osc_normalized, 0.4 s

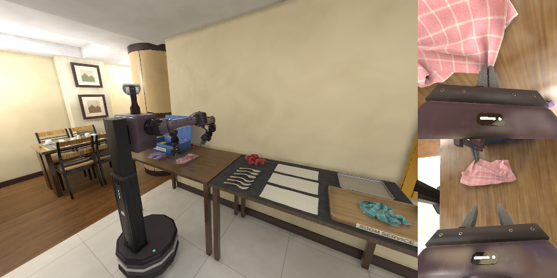R 534 -258 210, 0 57 -82, 100 0 0, 45. L 485 53 14, -2 -5 -100, -86 50 -1, 3. Base. Camera -634 -1132 656, 80 54 -26, 56 -83 -3

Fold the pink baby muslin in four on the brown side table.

[0.002, 0.000, -0.001, 0.000, 0.000, 0.000, 0.18, -0.001, -0.065, 0.461, -0.027, 0.025, 0.144, 0.90, 0.000, 0.000, 0.000]
